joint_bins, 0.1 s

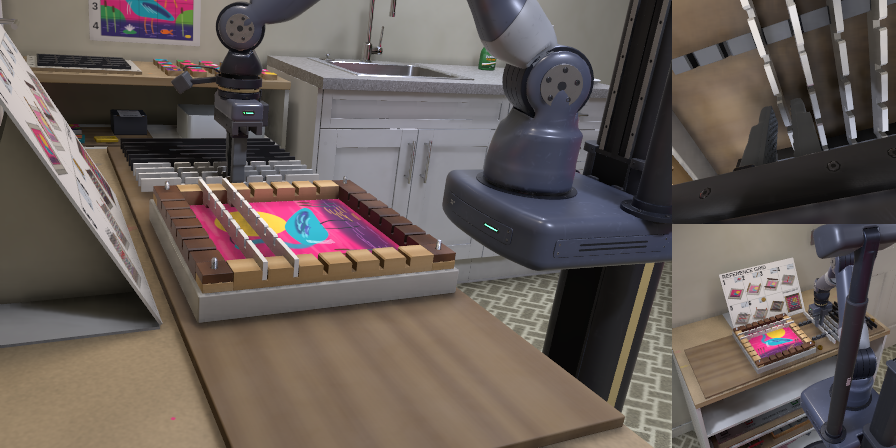R joints 15 46 84 0 51 -19, 524 -125 45, 0 0 -100, 6 -100 0, 16. Torso joints 534. Base. Camera 740 858 329, -35 -87 -34, -94 34 9

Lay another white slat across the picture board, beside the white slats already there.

128 129 128 128 128 128 37 128 128 128 128
